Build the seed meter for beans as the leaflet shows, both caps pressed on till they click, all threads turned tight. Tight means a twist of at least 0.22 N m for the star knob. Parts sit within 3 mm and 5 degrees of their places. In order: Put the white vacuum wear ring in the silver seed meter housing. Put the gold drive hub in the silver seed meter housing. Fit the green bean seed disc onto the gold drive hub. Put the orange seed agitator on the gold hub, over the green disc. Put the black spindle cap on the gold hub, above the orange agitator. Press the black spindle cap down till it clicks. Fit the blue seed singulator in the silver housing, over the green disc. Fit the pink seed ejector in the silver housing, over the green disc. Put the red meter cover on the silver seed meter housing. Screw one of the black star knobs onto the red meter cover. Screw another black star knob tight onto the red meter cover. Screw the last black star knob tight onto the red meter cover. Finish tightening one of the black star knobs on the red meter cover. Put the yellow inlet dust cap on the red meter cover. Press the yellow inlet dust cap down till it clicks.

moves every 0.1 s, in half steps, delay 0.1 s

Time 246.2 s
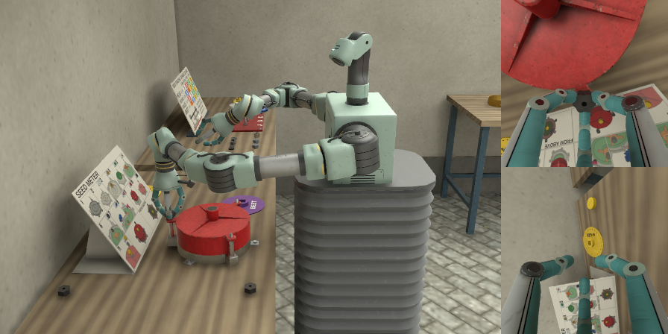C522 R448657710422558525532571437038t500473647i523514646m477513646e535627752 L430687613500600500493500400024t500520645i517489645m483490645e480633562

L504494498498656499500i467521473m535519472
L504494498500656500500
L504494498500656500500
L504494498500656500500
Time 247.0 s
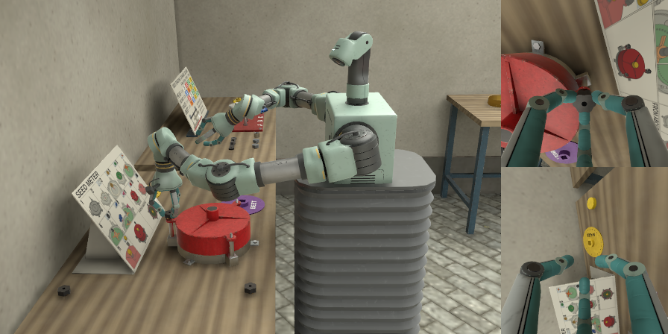C522 R448657710422558525532571437038t500473647i523514646m477513646e535627752 L430687613500600500401500511024t500520645i517489645m483490645e481640565

L504494498500656500500
L504494498500656500500
L504494498500650500500t500478489i474517482m528515481
L504494498500612500500t500492497i490507495m510506495
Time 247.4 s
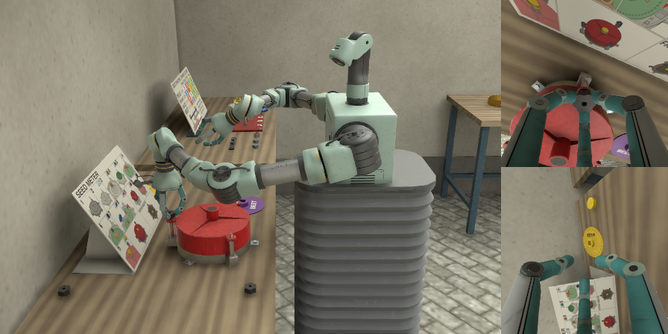C522 R448657710422558525532571437038t500473647i523514646m477513646e535627752 L430687613500600500439500579024t500520645i518489645m483490645e482643567

L504494498499570502500t500501500i501500500m499500500
Lt500502500i501499500m499499500
Lt500503500i502499500m498498500
Li503499500m498498500
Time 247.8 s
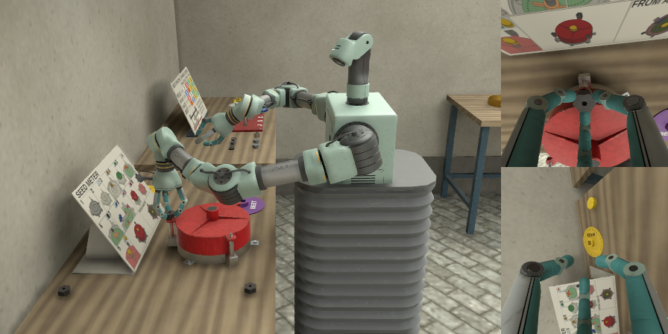C522 R448657710422558525532571437038t500473647i523514646m477513646e535627752 L430687613500600499465501594030t500523646i520488646m480489646e482644568

Lt500502500
Lm498498500
Lt500502500i502499500m497498500
L504496498500492500500t500503501i502499501
L504496498500454500500i502499501m498499501
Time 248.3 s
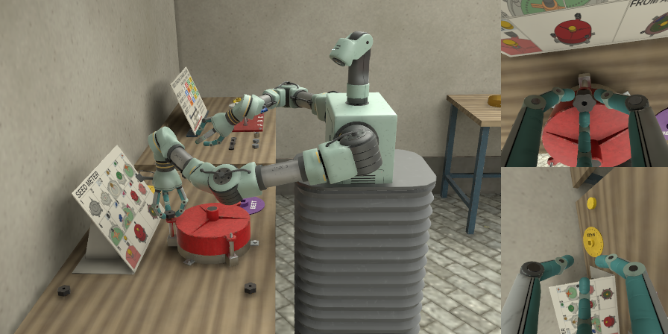C522 R448657710422558525532571437038t500473647i523514646m477513646e535627752 L430687613500600499465501594037t500526646i523487646m477486646e482644568

L504496498502410501500i502499501
L505496496502374501500t500501500
L505498496502354501500t500501500
L505498496502348501500
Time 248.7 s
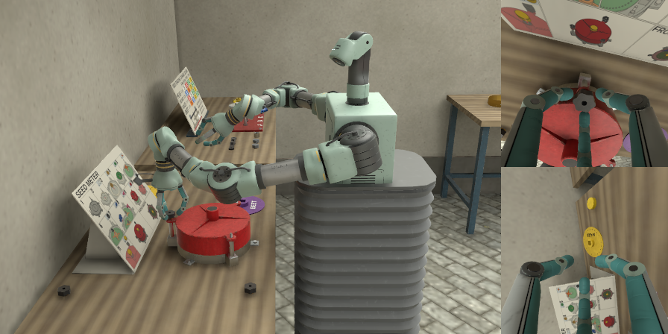C522 R448657710422558525532571437038t500473647i523514646m477513646e535627752 L430687613500600499423500564040t500528646i524486647m476486647e481642566

L504496498502346501500
L504496498502344501500
L504496498502344501500
L502498497500344500500
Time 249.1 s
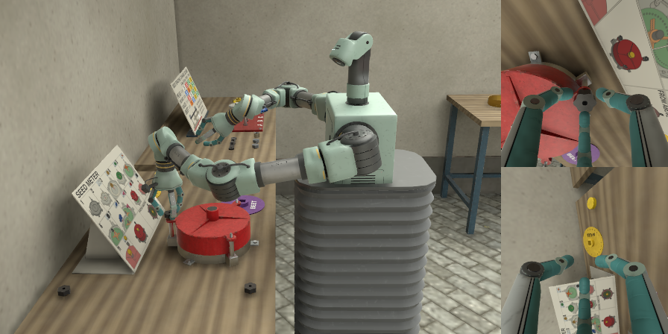C522 R448657710422558525532571437038t500473647i523514646m477513646e535627752 L430687613499600500401499490041t500528646i524486647m476486647e481639564

L504496498500344500500
L504498498500344500500
L504496498502342501500
L503496499502344501500
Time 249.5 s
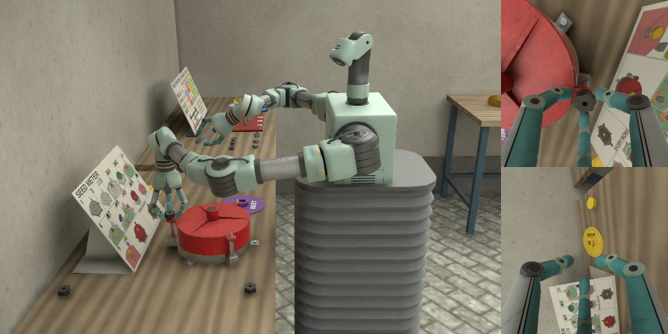C522 R448657710422558525532571437038t500473647i523514646m477513646e535627752 L430687613500600499438499421041t500528646i524486647m476486647e480635563

L502496497502344501500
L502496497502344501500
L502496497500344500500
L504496498500342500500
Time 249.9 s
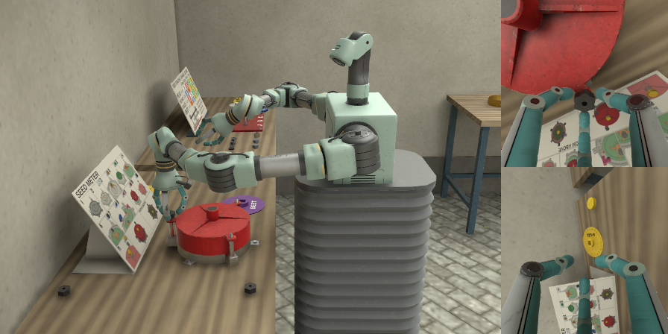C522 R448657710422558525532571437038t500473647i523514646m477513646e535627752 L430687613500600500514500401041t500528646i524486647m476486647e480631562

L503496499500344500500
L503498499502344501500
L504496498502344501500
L504498498502344501500
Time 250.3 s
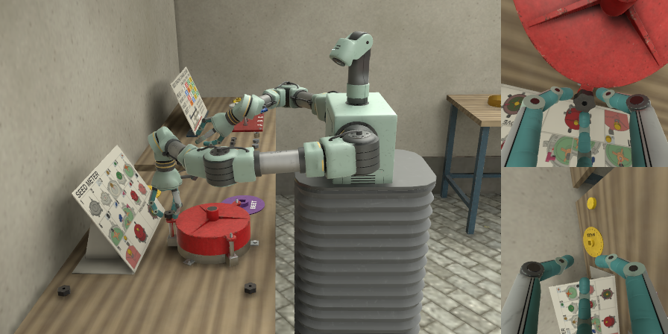C522 R448657710422558525532571437038t500473647i523514646m477513646e535627752 L430687613500600500581500442041t500528646i524486647m476486647e479627562

L504496498502344501500
L504498498500344500500
L502496497500344500500
L504496498500342500500
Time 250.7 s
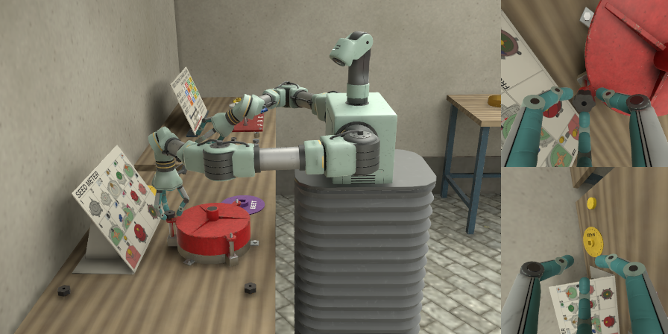C522 R448657710422558525532571437038t500473647i523514646m477513646e535627752 L430687613500600500598500518041t500528646i524486647m476486647e479623562

L504496498499350502500t500496500i496502500m504502500
L504496498501388503500t500495500i496503500m505503500
L504498498502432501500t500495500i495503500m505503500
Lt500495500i495503500m505503500
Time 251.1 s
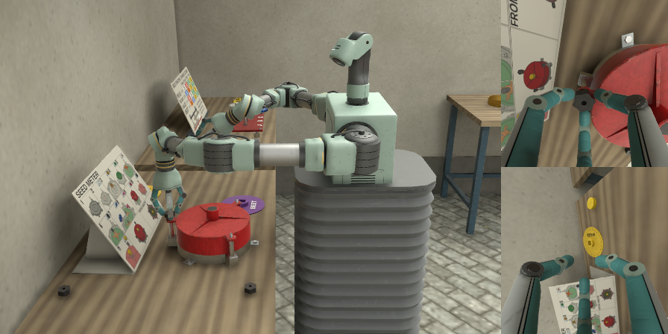C522 R448657710422558525532571437038t500473647i523514646m477513646e535627752 L430686613500600499567501574032t500524646i521488647m480488647e479619562

L502498497500488500500t500497499i495503498m505503498
Lt500488494i483509491m516509491
Lt500484492i478512487m521512487
Lt500484492i478512487m521512487
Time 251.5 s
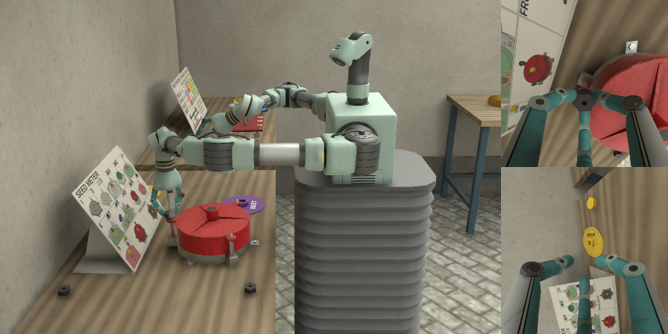C522 R448657710422558525532571437038t500473647i523514646m477513646e535627752 L430687613500600499563501578026t500521645i519490646m482490646e479619562

hold
Lt500483491i477513486m522513486
Li476513486m523513486
Lt500482491i476513485
L504494498m524514485
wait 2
L504492498500544500500
L504494498500590500500
L504494498500630500500t500481490i474515483m526514483
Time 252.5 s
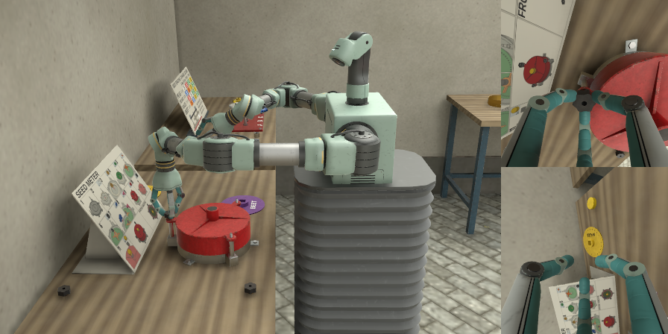C522 R448657710422558525532571437038t500473647i523514646m477513646e535627752 L430687613500600499574501567025t500520645i518490646m482490646e479620562

L504494498501648498500t500478488i471516480m529516480
L504494498500654500500t500481490i474515483m525514483
L504492498500656500500t500482491i475514485m524514485
L504492498500656500500i476514485m524513485
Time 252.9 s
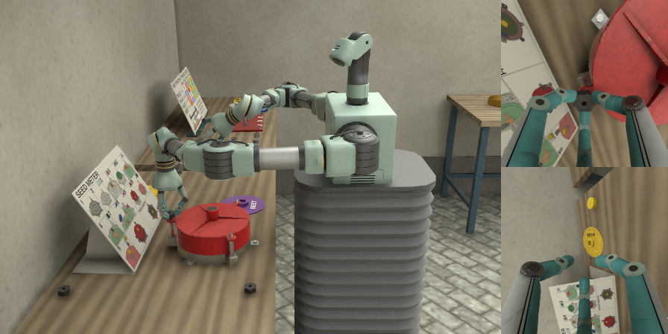C522 R448657710422558525532571437038t500473647i523514646m477513646e535627752 L430687613500600500600500497025t500520645i518490646m482490646e479625561

L504492498500656500500
L504494498498656499500t500479489i473516482m527515482
L504492498498656499500t500477487i470518478m530517478
L504492498498656499500t500474485i467519475m533518475
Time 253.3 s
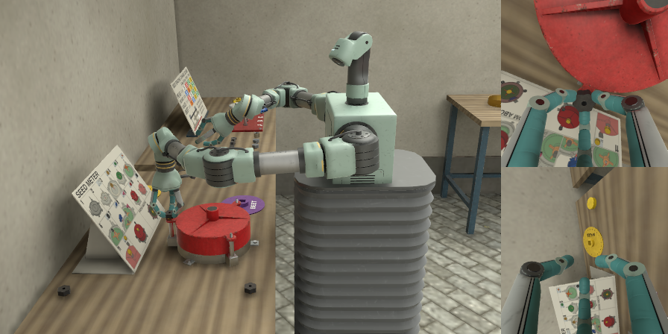C522 R448657710422558525532571437038t500473647i523514646m477513646e535627753 L430687613500600500567500426025t500520645i518490646m482490646e479629562

L504492498500656500500
L504492498500658500500
L504492498500658500500t500475486i468519476m532518476
L504492498500658500500
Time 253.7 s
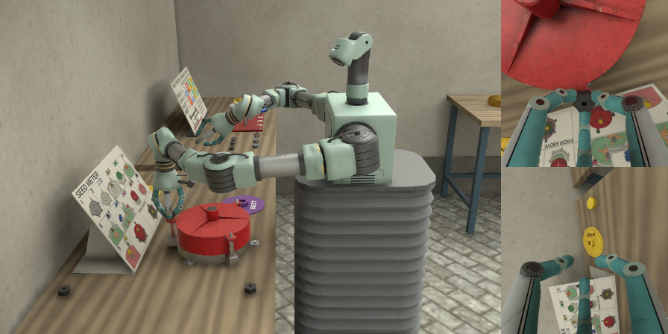C522 R448657710422558525532571437038t500473647i523514646m477513646e535627753 L430687613500600500493500400025t500520645i518489646m482490646e480633562

L504492498498656499500
L504492498500656500500
L504492498500656500500
L505492496500656500500t500476486i469519477m532517477
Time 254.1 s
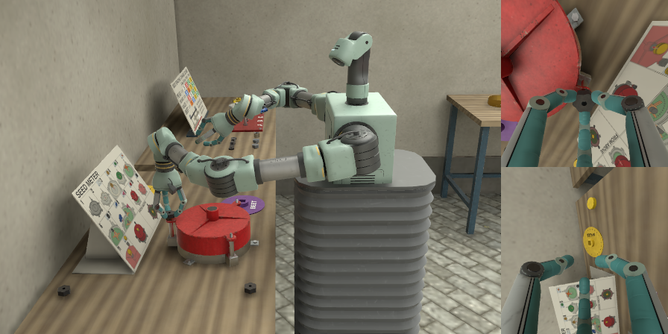C522 R448657710422558525532571437038t500473647i523514646m477513646e535627753 L430687613500600500423500436025t500520645i518490646m482490646e480637564

L505492496500656500500
L505492496499656502500
L505492496500658500500
L505492496499658502500
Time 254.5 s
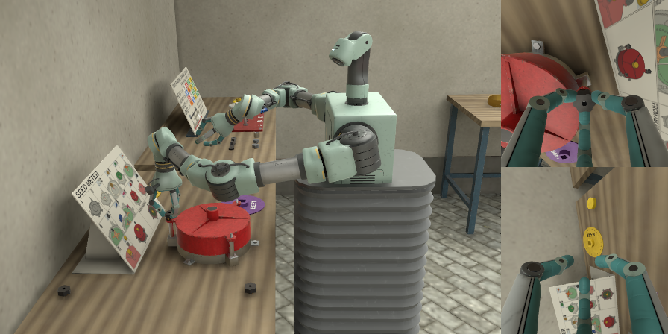C522 R448658711422558525532571437038t500473647i523514646m477513646e535627752 L430687613500600500401500511025t500520645i518490646m482490646e481640565

L505492496500658500500
L505492496500656500500
L504492498500648500500t500481490i475514484m525514484
L505492496499612502500t500493497i491505496m509505496
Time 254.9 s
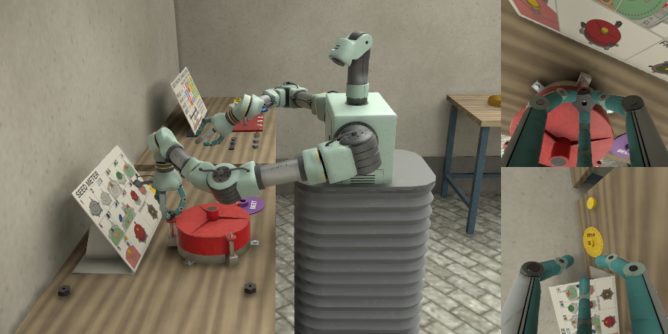C522 R448657710422558525532571437038t500473647i523514646m477513646e535627752 L430687613500600500439500579025t500520645i518490646m482490646e482643567

L505492496499570502500t500501500i501500500m499500500
Lt500502500i502499500m499499500
Lt500502500i503499500m498498500
Lt500503500i503498500m498497500
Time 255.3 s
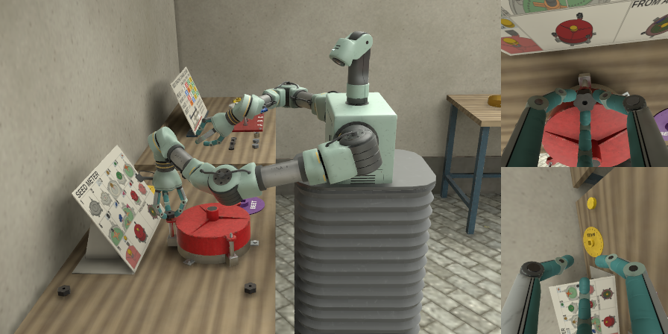C522 R448657710422558525532571437038t500473647i523514646m477513646e535627752 L430686613499600500465500594031t500524646i520488646m480489646e482644567

hold
hold
Lt500501500i502499500m498499500
Lt500502500i502499500m497499500
hold
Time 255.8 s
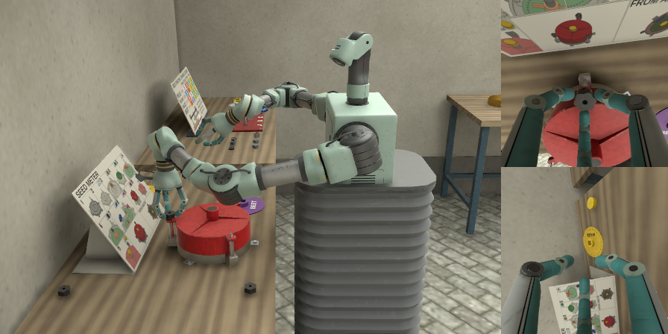C522 R448657710422558525532571437038t500473647i523514646m477513646e535627752 L430686613500600500465500594037t500527646i523486646m477487646e482644567

Lm498499500
L505498499
hold
Li501500500
Lt500501500
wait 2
L504496498500454500500
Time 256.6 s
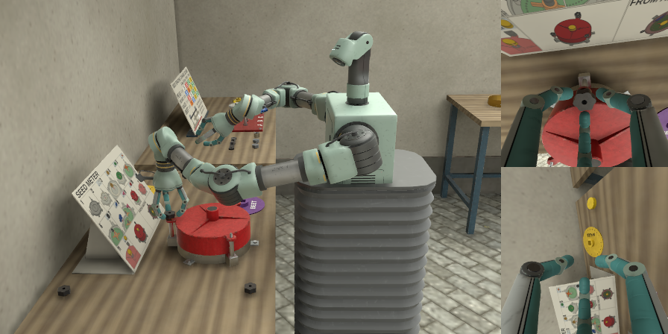C522 R448657710422558525532571437038t500473647i523514646m477513646e535627752 L430687613500600500465500594041t500529646i525486646m475486646e482644567

L504496498500410500500
L502496497502370501500
L502496497502354501500
L502498497502346501500
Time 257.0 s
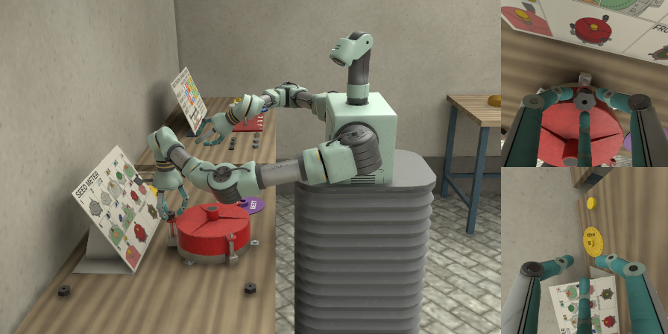C522 R448657710422558525532571437038t500473647i523514646m477513646e535627752 L430687613500600500423500564041t500529646i525486646m475486646e481642566

L504496498502344501500e496484500
L504496498500344500500
L504496498500344500500
L504498498500344500500
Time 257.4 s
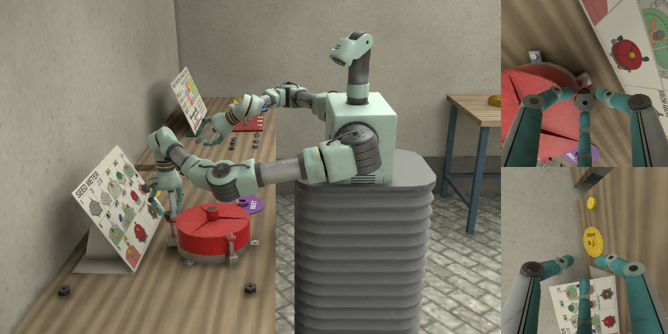C522 R448657710422558525532571437038t500473647i523514646m477513646e535627752 L430686613500600500401500490041t500529646i525486646m475486646e481639565

L504498498502344501500
L504496498502344501500
L504496498502344501500
L504496498500344500500
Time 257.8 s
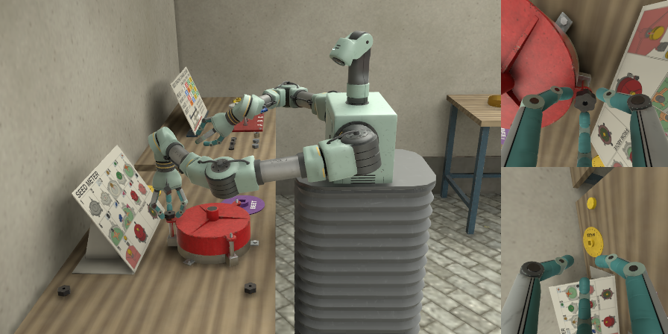C522 R448657710422558525532571437038t500473647i523514646m477513646e535627752 L430687613500600500438500421041t500529646i525486646m475486646e480636563

L504496498500342500500
L504498498500342500500
L502496497500342500500
L502496497502344501500
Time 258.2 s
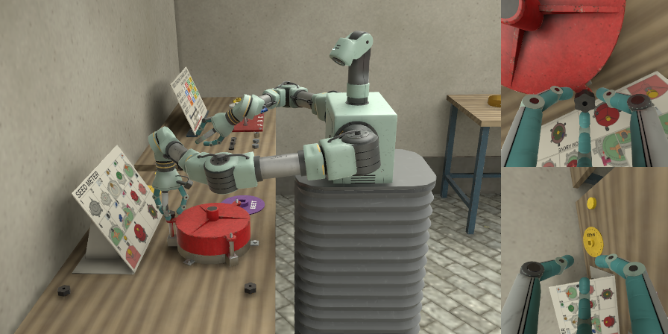C522 R448657710422558525532571437038t500473647i523514646m477513646e535627752 L430687613500600500515500401041t500529646i525486646m475486646e480632562

L502496497502344501500
L503496499502344501500
L503498499500344500500
L503496499500344500500
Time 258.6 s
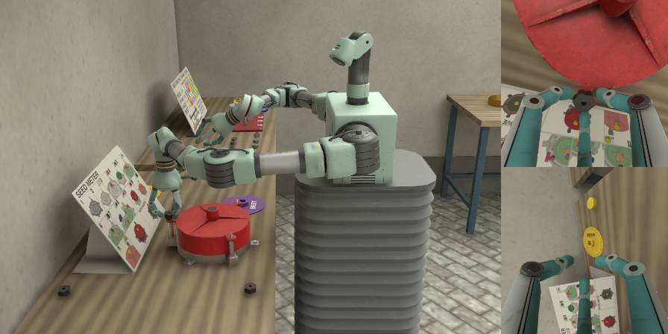C522 R448657710422558525532571437038t500473647i523514646m477513646e535627752 L430686613500600500581500442041t500529646i525486646m475486646e479628562

L504498498500344500500
L504496498501344503500
L504496498501344503500
L504496498502344501500
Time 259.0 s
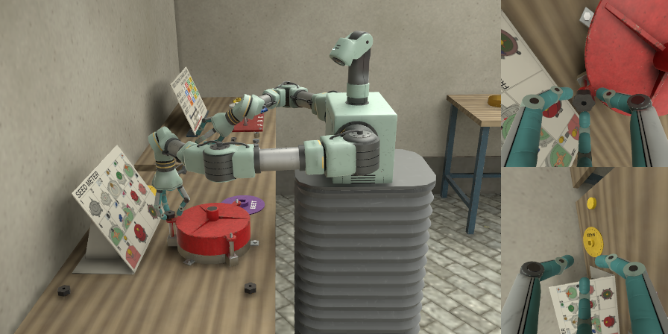C522 R448657710422558525532571437038t500473647i523514646m477513646e535627752 L430687613500600499598501518041t500529646i525486646m475486646e479624561

L504496498502350501500t500497500i497501500m503501500
L502498497500388500500t500491500i496502500m504502500
L502496497500432500500t500494501
Li496502500m504502500
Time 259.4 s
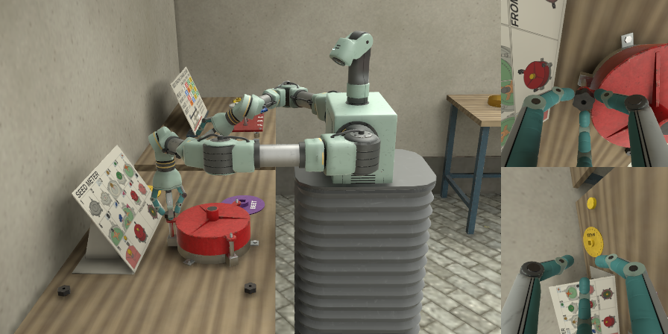C522 R448657710422558525532571437038t500473647i523514646m477513646e535627752 L430686613500600500567500574033t500523646i522487646m478487646e479620562

Lt500502500i496502500m504502500
L504498498500496500500i496502500m504502500
Lt500489496i489506495m510506495
Lt500483493i482510490m517510490
